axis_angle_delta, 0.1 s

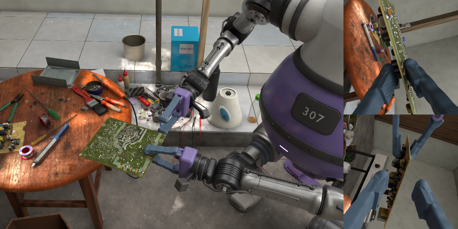R 392 -312 164, 96 29 -3, 2 3 100, 32. L 495 -261 163, 43 -90 -1, 2 0 100, 9. Camera 867 162 835, -53 -50 -69, -71 71 3

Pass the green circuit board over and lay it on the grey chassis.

right position: -0.3 -4.6 -0.3; rotation: -0.58 0.28 -0.76 9.7
left position: 0.0 0.0 0.0; rotation: -0.86 -0.50 0.04 0.2; gripper: 0.0
